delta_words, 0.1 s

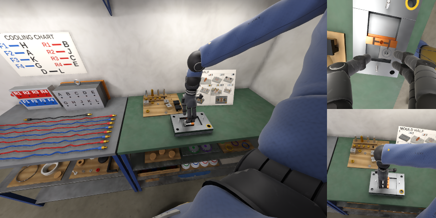R 154 509 524, 1 100 -3, 23 -3 -97, 54, tips 0 -38 177, 15 38 178, -15 39 179. Base. Head -27 40. Camera 610, 0 65 76, 100 0 0

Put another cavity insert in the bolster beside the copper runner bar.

R left 24 up 9 away 43 ccw 14 close 15t500513497i500490498m500490498 B500500500
